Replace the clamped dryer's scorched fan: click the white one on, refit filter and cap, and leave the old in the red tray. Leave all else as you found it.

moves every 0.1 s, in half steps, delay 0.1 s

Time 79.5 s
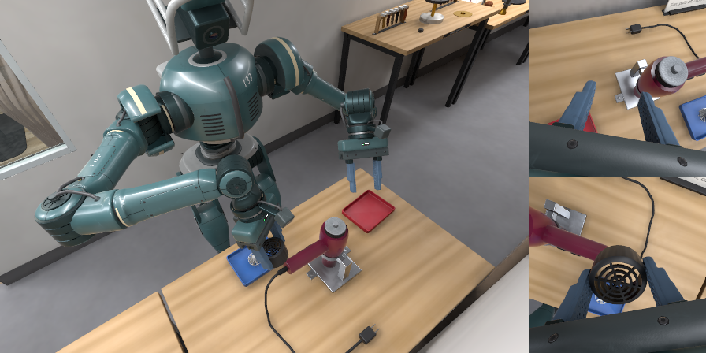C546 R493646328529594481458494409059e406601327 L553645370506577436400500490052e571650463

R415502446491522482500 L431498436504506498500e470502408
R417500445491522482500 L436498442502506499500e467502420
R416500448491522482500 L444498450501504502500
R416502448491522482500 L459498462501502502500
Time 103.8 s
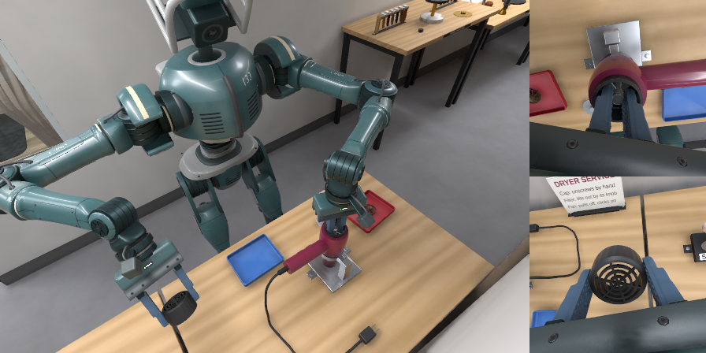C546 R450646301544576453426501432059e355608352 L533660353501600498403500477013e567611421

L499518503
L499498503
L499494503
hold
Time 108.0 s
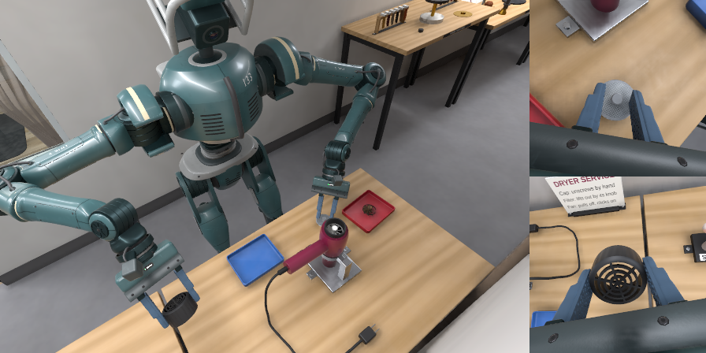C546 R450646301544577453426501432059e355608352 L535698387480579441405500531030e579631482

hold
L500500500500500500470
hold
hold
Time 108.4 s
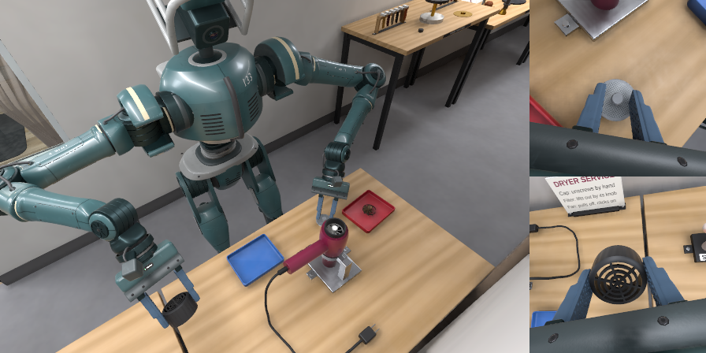C546 R450646301544577453426501432059e355608352 L535698387481579441405500531020e579631482

hold
hold
hold
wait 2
L500482500
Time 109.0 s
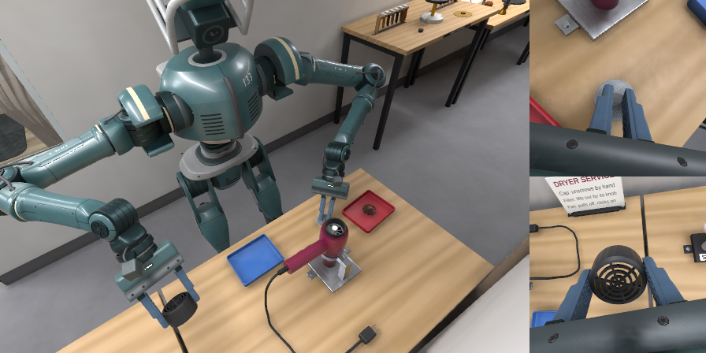C546 R450646301544577453426501432059e355608352 L535698387480579441405500531013e579631482

L502462499
L502440499502498499500
L502422499502496499500
L502408499504496498500
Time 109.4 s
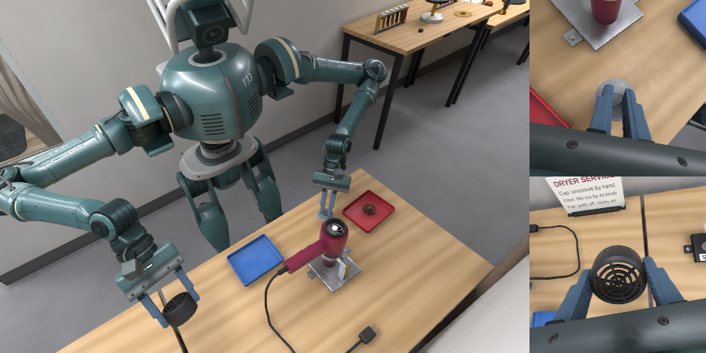C546 R450646301544577453426501432059e355608352 L535686388482579442405500530013e580626484

L502402499504494500500e508460498
L501400497504494500500e508460494
L502400495505494497500e508464485
L501404484505492497500e510466466
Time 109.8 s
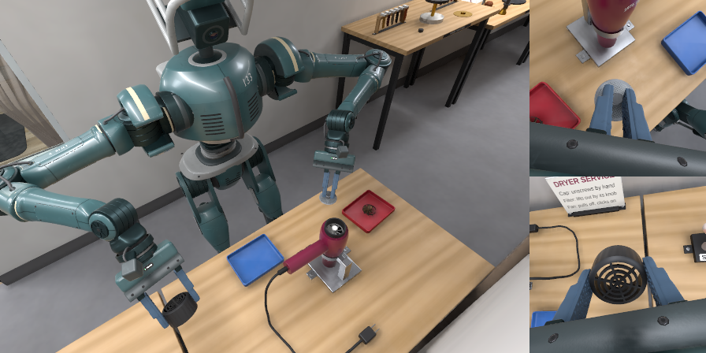C546 R450646301544577453426501432059e355608352 L535666387485581443403500526013e582619484

Re500498500 L498412470504488498500e509472446
L497432444500478500500
L495458422496472500500
L493486414493472499500
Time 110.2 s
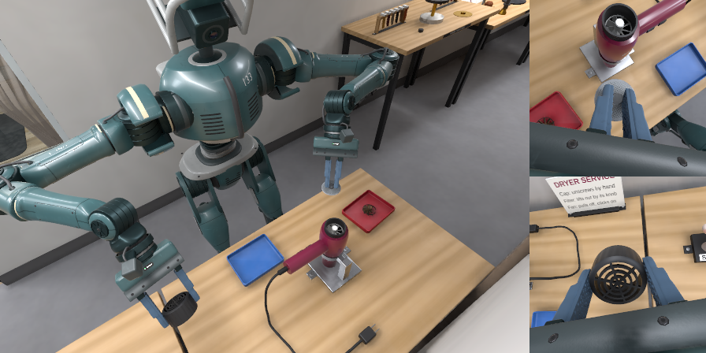C546 R450646301544577453426501432059e355608352 L535648376494582442401500510013e584614466

L492506421493474499500
L494512438494482501500
L498510459496488500500
L499506480
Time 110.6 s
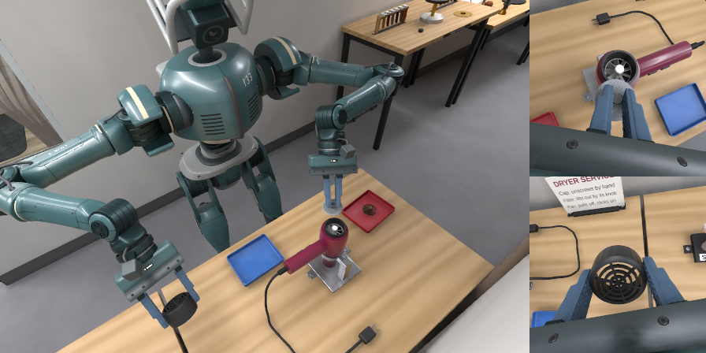C546 R450646301544577453426501432059e355608352 L533649362503579439400500496013e581616451

L499502494498498501500
hold
L501500502
hold
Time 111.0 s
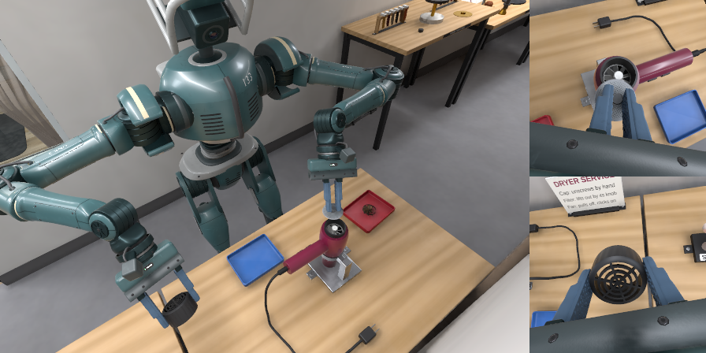C546 R450646301544577453426501432059e355608352 L533650361503579438400500495013e581617451

hold
L501500484
L503500465
L502502459
L502506463
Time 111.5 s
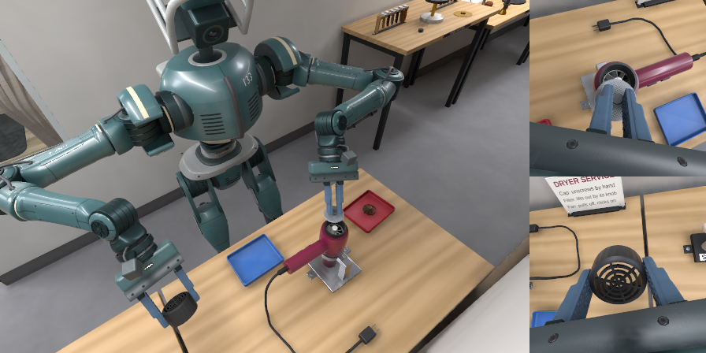C546 R450646301544577453426501432059e355608352 L534650356503579439400500495013e580617446

L502514477
L501522488e496506493
L500524496e500504500
L501526497
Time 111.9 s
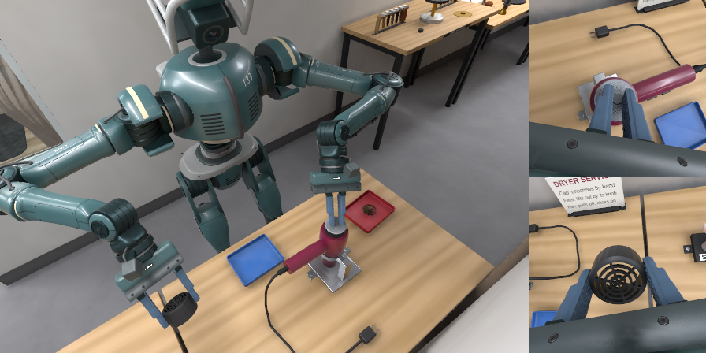C546 R450646301544577453426501432059e355608352 L534652352503579438400500495013e579618444

hold
L501526497
hold
hold
L500514500
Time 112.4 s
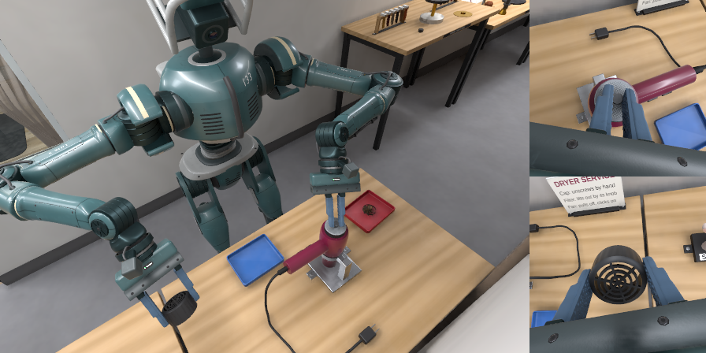C546 R450646301544576453426501432059e355608352 L534653352503577437400500495013e579618444

L501504502504500500518
L501502502
hold
hold
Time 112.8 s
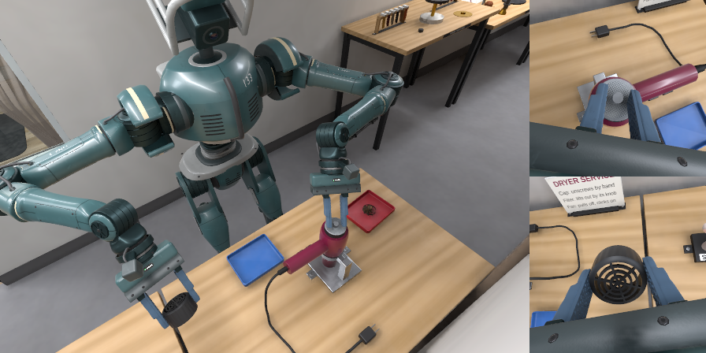C546 R450646301544577453426501432059e355608352 L534653352503578438400500495029e579618444

R503500501 L498496501
R516500510502496504500 L500480500
R533498522504492507500 L504464503500500500540
R555496535505488511500 L521458521500498500540
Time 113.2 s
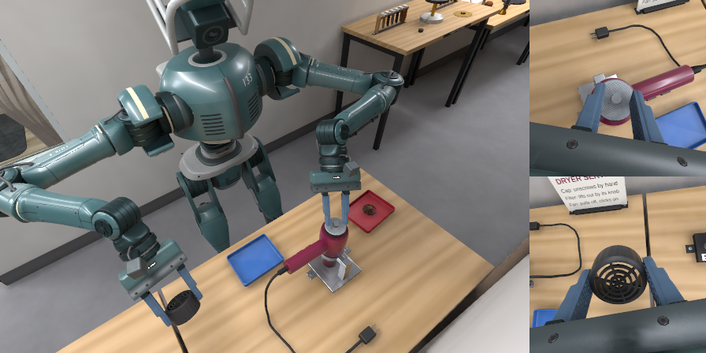C546 R452646302544578455428501431059e356608351 L534650352503579438400500495031e579617444

R573496544510486515500 L543460541498496501540
R584494552511484517500 L563478560497496499540
R590494556510482520500 L574496568497496499540
R590496556510480520500e608476447 L576504572496494500540
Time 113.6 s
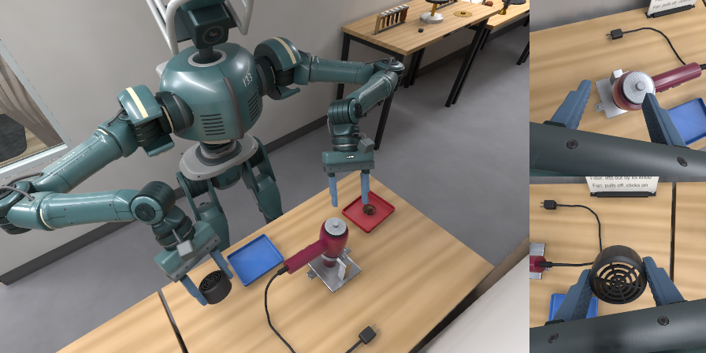C546 R471645314537587466438497422059e376607336 L546643364505577437400500492071e583614461

R590494556511480517500e608470458 L576504572496494500539
R588494557511480517500 L576506572498494501500
R586494558510480520500 L575506570498494501500
R588494557510482520500 L571506568497496499500
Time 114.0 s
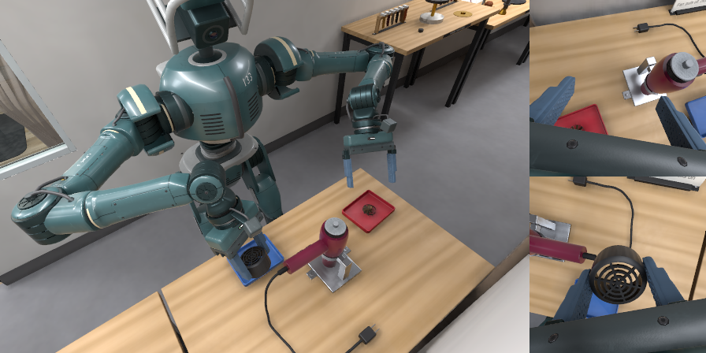C546 R491644327528594479451495413059e401601328 L563645380508576435401500487107e582612487

R590494556509482518500 L563504560497496499500
R587494555511480517500 L547502546497496499500
R587494555511480517500 L532502529
R587492555509482518500 L516502514
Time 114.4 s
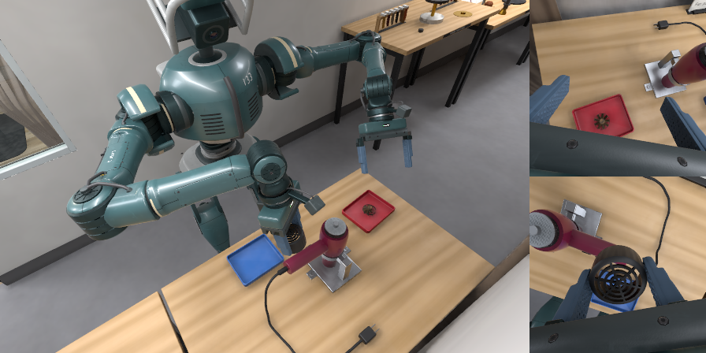C546 R510642339516598490465496407059e428598329 L574645391510574434401500485110e577610502

R586492556509482518500
R581494551511482517500
R574494546510484515500 L500500500
R555494535505488511500
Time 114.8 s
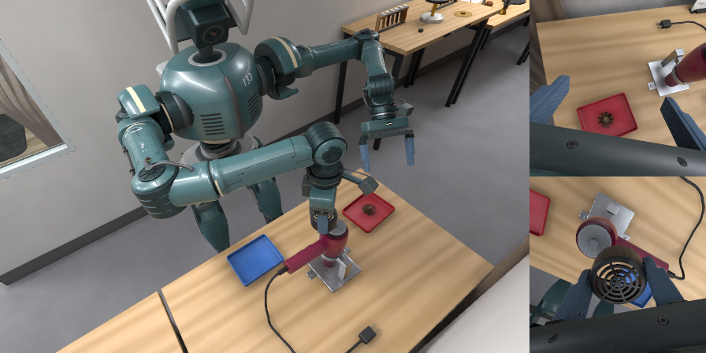C546 R526641349505600498476499403059e447596337 L575645391510574434401500485110e577610502

R537496524503492505500
R517498512502496504500
R505500502
hold
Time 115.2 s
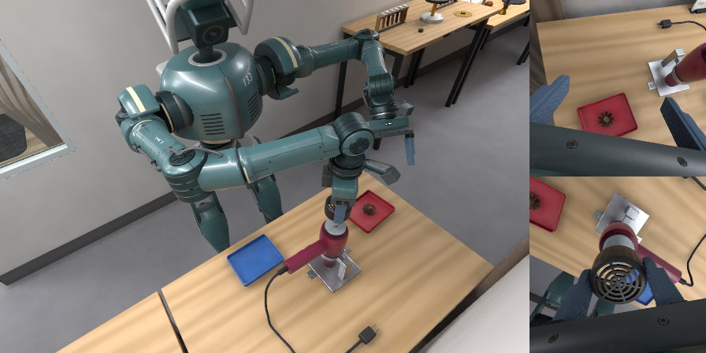C546 R533640354500600500481500402059e459596345 L575645391510574434401500485110e576610502

hold
R499516498500496500500
R499532498500492500500
R500544500500490500500
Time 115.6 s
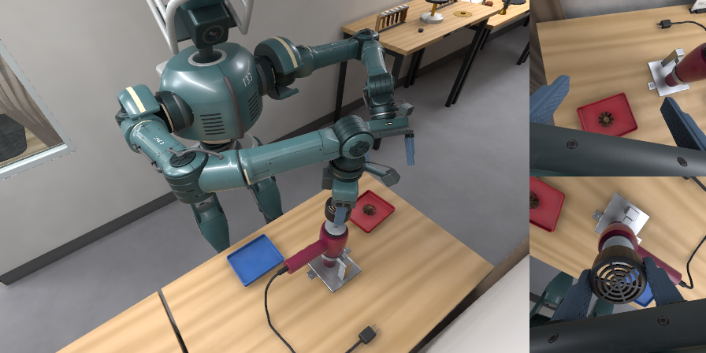C546 R533644354500600500484500401059e459598344 L575645391510574434401500485110e576610502

R500550500500488500500
R500548500500490500500
R500540500500492500500
R502530499
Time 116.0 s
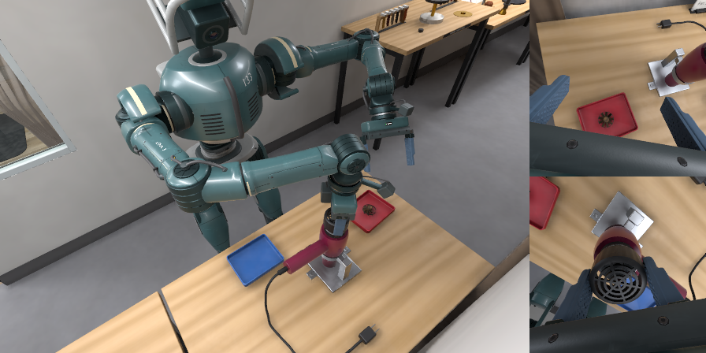C546 R533654354500600500492500400059e459603343 L575645391510574434401500485110e577610502

R500524500
R500514500
hold
hold
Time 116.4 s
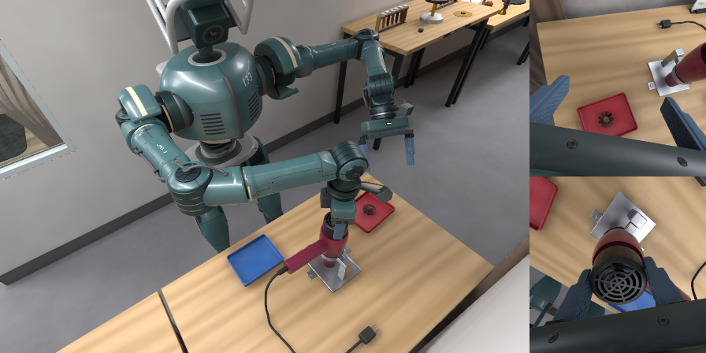C546 R533656354500600500493500400059e459604343 L575645392510574434401500485110e576610502

R499506498500546500500
R499506498500592500500
R499506498500608500500
R500506500500610500500
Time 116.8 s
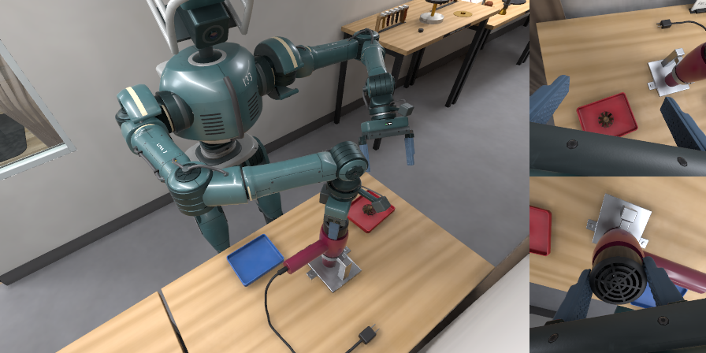C546 R533656354500600500451500413059e459604343 L575645392510574434401500485110e577610502

R500506500500610500500
R501506502502610499500
R501506502502610499500e497494499
R503506501500610500500
